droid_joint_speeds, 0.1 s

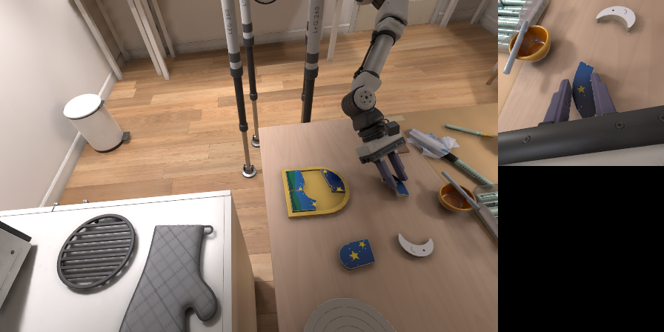R joints -101 84 118 116 -10 -53 87, 665 384 33, 63 51 -58, 63 -78 0, 28. Torso joints 636. Base. Camera 1095 124 603, -60 -18 -78, -17 98 -9

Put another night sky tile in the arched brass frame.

[-0.08, 0.30, 0.02, 0.16, -0.09, 0.60, 0.23, 0.84, 0.000, 0.000, 0.000, 0.00]
